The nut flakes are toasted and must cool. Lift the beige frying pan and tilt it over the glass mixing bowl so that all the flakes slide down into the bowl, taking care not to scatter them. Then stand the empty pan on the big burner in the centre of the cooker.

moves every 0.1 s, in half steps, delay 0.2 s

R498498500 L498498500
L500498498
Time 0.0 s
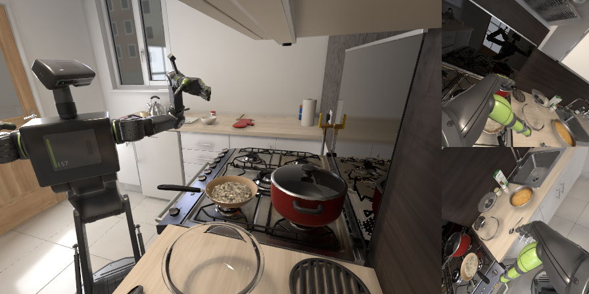C520 R379536360576549542520544412096t515488623i521606624m504606625r487607622l472604602e286557355 L473523461498535406400506504096t515512623i521394624m504394625r487393622l472396602e434568553

R498500498 L504494496498500498500
R498500498 L513490493496498496500e500492500
L521486492496498496500e500488502
L531482488494496494500e502486502
L541480485493496489500e502478500
L549478484491496485500e502474498
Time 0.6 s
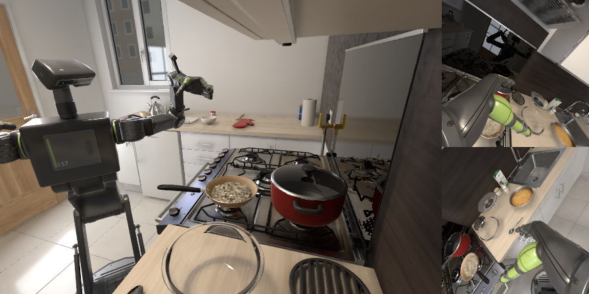C520 R379536360576549542520544412096t515488623i521606624m504606625r487607622l472604602e286557355 L476521460500533406400508503096t515512623i521394624m504394625r487393622l472396602e435567553

L555476484491494483500e502472498
L561478483492494479500e504470498
L566484481492494477500e506472496
L566488481494494473500e504466496
L564494481498494470500e507460492
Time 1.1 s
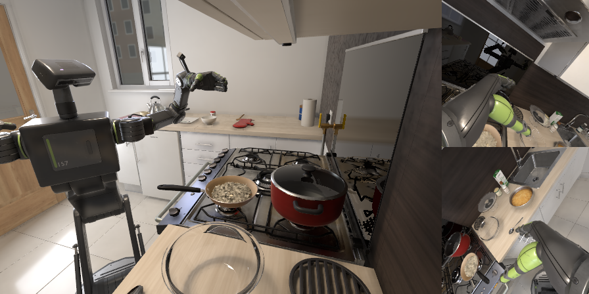C520 R379536360576549542520544412096t515488623i521606624m504606625r487607622l472604602e286557355 L491516456508526404403523498096t515512623i521394624m504394625r487393622l472396602e436560552

L562500481500496468500e507458492
L556512478503500466500e509462491
L548522478507502464500e511460487
L538534479511506465500
L528544480515512463500
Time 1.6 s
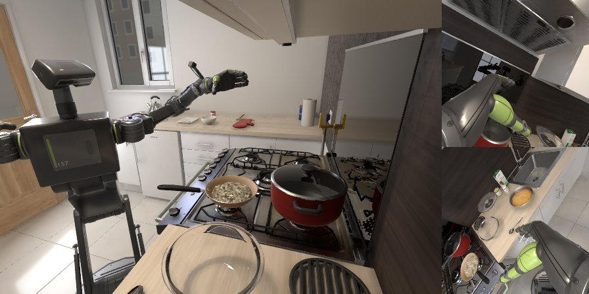C520 R379536360576549542520544412096t515488623i521606624m504606625r487607622l472604602e286557355 L509516450517521404413549496096t515512623i521394624m504394625r487393622l472396602e438549550

L517554481517516463500e515470483
L505564484519520467500
L493574487522524472500
L483582493524528474500
L474586500524530478500e516474479
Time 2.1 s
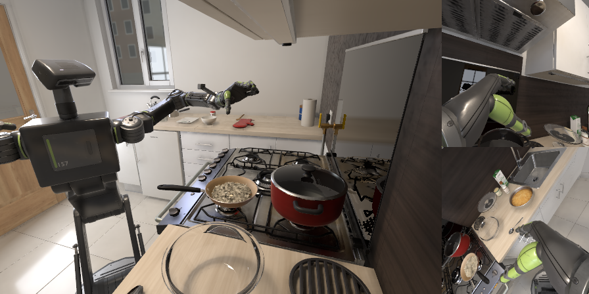C520 R379536360576549542520544412096t515488623i521606624m504606625r487607622l472604602e286557355 L516530445513529405435575515096t515512623i521394624m504394625r487393622l472396602e442539545

L469586510523532482500e514472479
L465584517523532488500e514476479
L460580521523532492500e513480481
L460570525523530494500e513482481
L462560529518528497500e511484483
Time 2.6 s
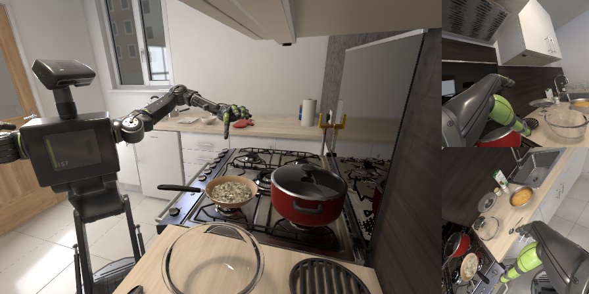C520 R379536360576549542520544412096t515488623i521606624m504606625r487607622l472604602e286557355 L509555446494549413459578547096t515512623i521394624m504394625r487393622l472396602e446532540

L466550530516524501500e511488485
L470540526514520501500e509492489
L476528522510516501500e507494490
L483518517506510500500
L489508509504506500500
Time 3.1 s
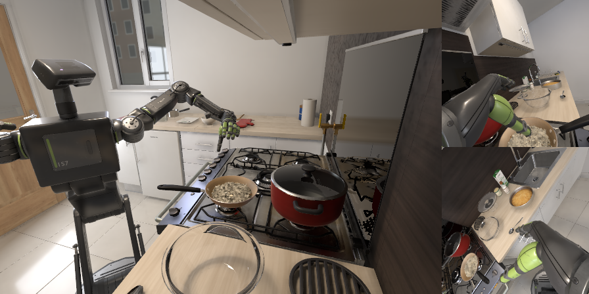C520 R379536360576549542520544412096t515488623i521606624m504606625r487607622l472604602e286557355 L499573455475563426475569568096t515512623i521394624m504394625r487393622l472396602e448529536

hold
hold
hold
hold
hold
L496496500
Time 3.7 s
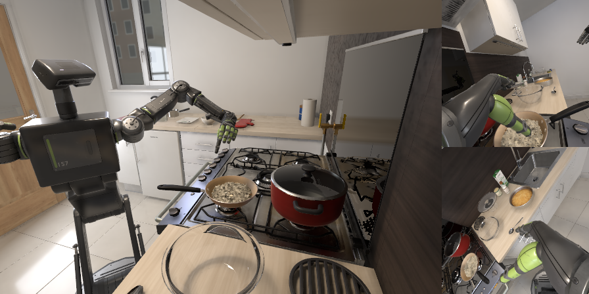C520 R379536360576549542520544412096t515488623i521606624m504606625r487607622l472604602e286557355 L497575457471565430479567571096t515512623i521394624m504394625r487393622l472396602e449528535

hold
L496496500
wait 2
Lt501500500i500499500
Lt520488503i501493497m500496500r500499500
Lt550458495i502483492m500486497r499491497l499498499
Lt558429477i504469479m500466488r498484494l495492495
Lt532413458i504471478m500467485r496471483l491486489
Lt492424457i503481484m500473483l491486487
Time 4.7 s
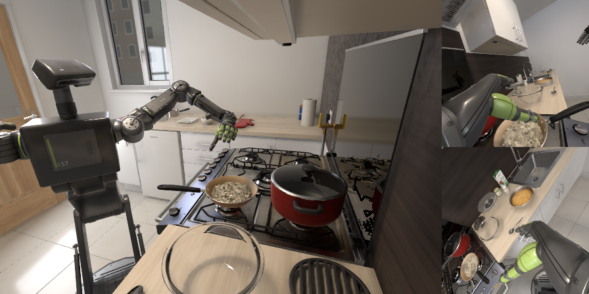C520 R379536360576549542520544412096t515488623i521606624m504606625r487607622l472604602e286557355 L497575457471565430479567571088t553487623i522384619m504383624r487387620l471394601e449528535

Li502491491m501487489r498486489
Lt483482490i501497496m501492492r499495495l497495493
Lt493496498i500508505m500501500r499499499l498496495
Lt501501501i498530512m500522513r500511507l499500500
Lt502504503i497549506m500547515r502534513l502519510
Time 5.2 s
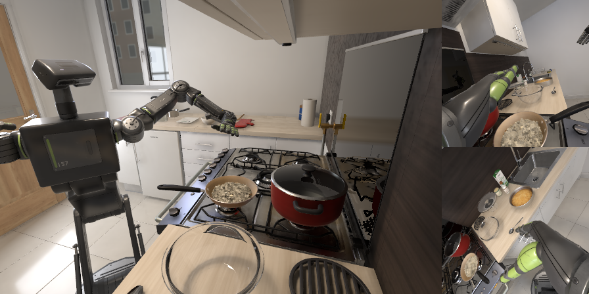C520 R379536360576549542520544412096t515488623i521606624m504606625r487607622l472604602e286557355 L497575457471565430479567571028t560398575i526362603m505348604r483360603l462380590e449528535

Lt503505504i498544497m500553503r503550505l506539509
Lt503503502m500541493r503542496l506542500
Lt504502500m500521493r502526491l504529492
Lt503502501i500504497
Ll501505497
